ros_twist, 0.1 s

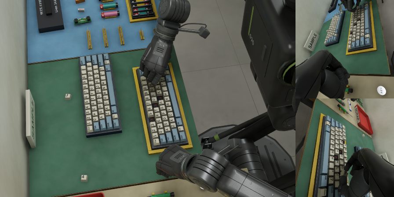R 346 -72 54, 15 -9 -99, 47 88 -1, 4, tips 17 32 107, 18 59 108, 7 43 72, -9 41 64, -22 40 58. L 349 256 75, 0 0 -100, -50 87 0, 0, tips 21 -44 80, 17 -48 124, 6 -44 74, -10 -40 66, -23 -39 60. Base. Camera 499 738 1115, -9 -57 -82, -99 17 -1

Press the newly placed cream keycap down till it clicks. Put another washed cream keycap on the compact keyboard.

right_twist: {linear: {x: 0.025, y: 0.116, z: -0.001}, angular: {x: -0.04, y: 0.04, z: -1.80}}
right_gripper: {position: 0.004}
right_thumb: {thumb_x: 0.000, thumb_y: 0.000, thumb_z: 0.000}
right_index: {index_x: 0.000, index_y: 0.000, index_z: 0.000}
right_middle: {middle_x: 0.000, middle_y: 0.000, middle_z: 0.000}
right_ring: {ring_x: 0.000, ring_y: 0.000, ring_z: 0.000}
right_little: {little_x: 0.000, little_y: 0.000, little_z: 0.000}
left_twist: {linear: {x: 0.000, y: 0.000, z: 0.000}, angular: {x: 0.00, y: 0.00, z: 0.00}}
left_gripper: {position: 0.000}
left_thumb: {thumb_x: 0.000, thumb_y: 0.000, thumb_z: 0.000}
left_index: {index_x: 0.000, index_y: 0.000, index_z: 0.000}
left_middle: {middle_x: 0.000, middle_y: 0.000, middle_z: 0.000}
left_ring: {ring_x: 0.000, ring_y: 0.000, ring_z: 0.000}
left_little: {little_x: 0.000, little_y: 0.000, little_z: 0.000}
cmd_vel: {linear: {x: 0.000, y: 0.000}, angular: {z: 0.00}}
